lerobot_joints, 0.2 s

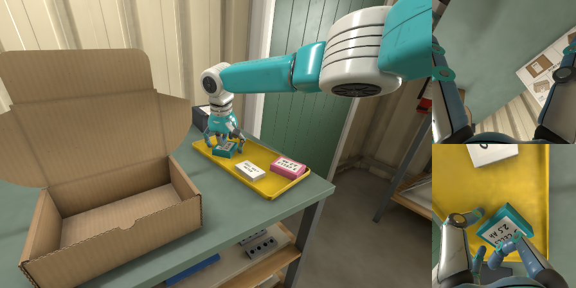R joints 59 30 -51 43 52 -77 -16, 611 -340 19, 11 -17 -98, 80 59 -1, 85, tips 0 -49 123, -17 0 79, 0 49 124, -58 0 124. L joints 74 80 -79 117 70 -62 -31, 489 341 197, 42 0 -91, 2 100 0, 126, tips 0 105 99, 104 0 100, 0 -104 100, -104 0 100. Torso joints 542. Base. Head -30 28. Camera 155 -46 315, 77 -44 -47, -50 -87 0
{"right_j1.pos": 58.5, "right_j2.pos": 30.0, "right_j3.pos": -51.1, "right_j4.pos": 42.6, "right_j5.pos": 51.9, "right_j6.pos": -76.9, "right_j7.pos": -15.6, "right_grip.pos": 68, "right_thumb_x.pos": 0.0, "right_thumb_y.pos": -49.4, "right_thumb_z.pos": 123.2, "right_index_x.pos": -17.2, "right_index_y.pos": 0.0, "right_index_z.pos": 79.4, "right_middle_x.pos": 0.0, "right_middle_y.pos": 49.4, "right_middle_z.pos": 123.6, "right_ring_x.pos": -57.7, "right_ring_y.pos": 0.0, "right_ring_z.pos": 123.5, "left_j1.pos": 73.7, "left_j2.pos": 80.0, "left_j3.pos": -79.4, "left_j4.pos": 116.5, "left_j5.pos": 70.3, "left_j6.pos": -61.8, "left_j7.pos": -31.2, "left_grip.pos": 100, "left_thumb_x.pos": 0.0, "left_thumb_y.pos": 104.8, "left_thumb_z.pos": 99.1, "left_index_x.pos": 104.0, "left_index_y.pos": 0.0, "left_index_z.pos": 100.3, "left_middle_x.pos": 0.0, "left_middle_y.pos": -104.0, "left_middle_z.pos": 100.3, "left_ring_x.pos": -104.0, "left_ring_y.pos": 0.0, "left_ring_z.pos": 100.3, "t1.pos": 542.2, "forward.pos": 0.0, "left.pos": 0.0, "turn_left.pos": 0.0, "pan.pos": -30.1, "tilt.pos": 27.7}

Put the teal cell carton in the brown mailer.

{"right_j1.pos": 58.6, "right_j2.pos": 29.4, "right_j3.pos": -51.1, "right_j4.pos": 41.1, "right_j5.pos": 51.8, "right_j6.pos": -76.0, "right_j7.pos": -16.2, "right_grip.pos": 68, "right_thumb_x.pos": 0.0, "right_thumb_y.pos": -49.7, "right_thumb_z.pos": 123.1, "right_index_x.pos": -17.4, "right_index_y.pos": 0.0, "right_index_z.pos": 79.6, "right_middle_x.pos": 0.0, "right_middle_y.pos": 48.9, "right_middle_z.pos": 123.1, "right_ring_x.pos": -58.1, "right_ring_y.pos": 0.0, "right_ring_z.pos": 123.5, "left_j1.pos": 73.8, "left_j2.pos": 79.8, "left_j3.pos": -79.4, "left_j4.pos": 116.3, "left_j5.pos": 70.3, "left_j6.pos": -61.8, "left_j7.pos": -31.2, "left_grip.pos": 100, "left_thumb_x.pos": 0.0, "left_thumb_y.pos": 105.0, "left_thumb_z.pos": 99.1, "left_index_x.pos": 105.2, "left_index_y.pos": 0.0, "left_index_z.pos": 98.6, "left_middle_x.pos": 0.0, "left_middle_y.pos": -105.7, "left_middle_z.pos": 97.9, "left_ring_x.pos": -105.0, "left_ring_y.pos": 0.0, "left_ring_z.pos": 98.3, "t1.pos": 542.2, "forward.pos": 0.1, "left.pos": 0.0, "turn_left.pos": 0.0, "pan.pos": -30.1, "tilt.pos": 27.8}
